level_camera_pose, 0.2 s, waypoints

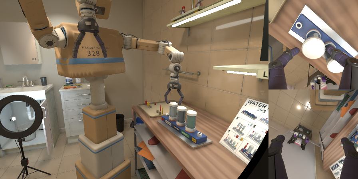R -191 -15 662, 0 100 0, 70 0 71, 126, tips 0 -74 146, 0 74 147. L 264 311 954, -1 100 0, 89 0 -45, 63, tips 0 40 146, 0 -40 147. Base. Camera 1286, 0 22 98, 100 2 0
R452496416500600500570500571126t500500500i500500500 L566578489499600500589500455063t500500500i500500500 B500500500

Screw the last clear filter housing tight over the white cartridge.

L566578488500600500600500501063
